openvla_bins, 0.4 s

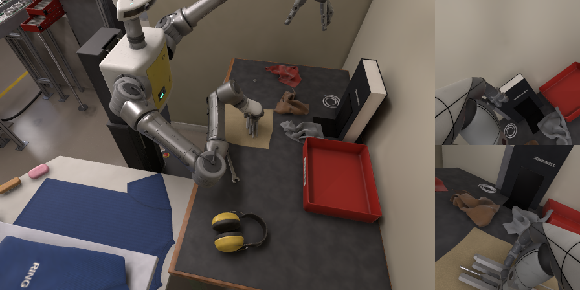R 165 -130 1185, 4 41 91, 99 13 -10, 0, tips 18 41 123, 20 62 124, 7 49 68, -11 47 61. L 300 -411 850, 1 62 78, -98 -16 13, 104, tips 9 10 133, 25 -112 135, 6 -113 135, -11 -113 131. Base. Camera 1820, -1 -62 -78

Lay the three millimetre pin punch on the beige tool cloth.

128 136 145 128 128 128 0 128 128 128 128 128 128 128 128 128 128 128 128 128 128 128 128 128 128 255 128 128 128 128 128 128 128 128 128 128 128 128 128 128 128
